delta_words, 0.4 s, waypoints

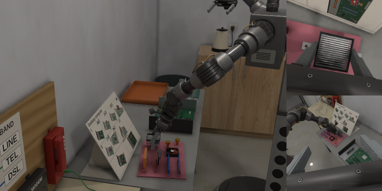R 426 226 1957, -59 50 -64, -73 1 68, 110. L 62 823 1567, -46 89 3, 8 0 100, 70. Base. Camera 893, 0 35 94, 100 -1 0

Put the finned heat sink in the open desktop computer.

R right 1 away 1 tipaway 0 L right 13 up 58 away 61 tipaway 1 close 10 B500500500
